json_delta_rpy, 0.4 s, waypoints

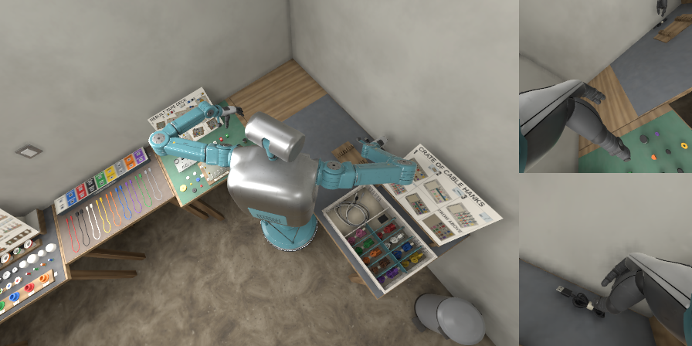R 466 -470 80, 34 4 -94, 63 -75 20, 15, tips 15 25 125, 16 68 125, 7 43 74. L 348 346 308, 0 0 -100, -83 56 0, 96, tips 15 12 123, 21 -106 124, 4 -106 125. Base. Camera -343 -213 1450, 32 26 -91, 27 -95 -17

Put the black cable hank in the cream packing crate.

{"right": {"position": {"x": 5.5, "y": -5.4, "z": -61.5}, "rotation": {"roll": 0.0, "pitch": 0.1, "yaw": 2.6}, "grip": 0.15, "thumb": {"thumb_x": 0.0, "thumb_y": 0.3, "thumb_z": 0.3}, "index": {"index_x": -0.1, "index_y": 0.3, "index_z": 0.0}, "middle": {"middle_x": -0.2, "middle_y": 0.0, "middle_z": 0.4}}, "left": {"position": {"x": 0.2, "y": -0.2, "z": -0.1}}, "base": {"forward": -0.2, "left": -0.2, "turn_left": 0.0}}
